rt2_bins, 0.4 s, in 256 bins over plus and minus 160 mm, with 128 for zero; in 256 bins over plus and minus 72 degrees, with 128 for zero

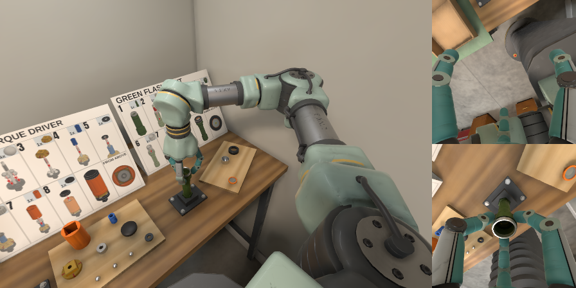R 452 -286 129, 1 0 -100, -97 -23 -1, 35, tips 0 -25 146, 23 12 146, -22 13 146. L 247 192 366, 0 0 -100, 0 -100 0, 142, tips 0 82 147, 71 -41 147, -71 -41 147. Base. Head -44 39. Camera 87 -60 580, 56 -54 -63, -70 -72 0

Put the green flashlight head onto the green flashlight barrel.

0 128 127 128 128 129 40 220 128 128 128 128 128 128 128 128 128 128 128 128 128 128 128 0 128 128 128 128 128 128 128 128 128 128 128 128 128 128
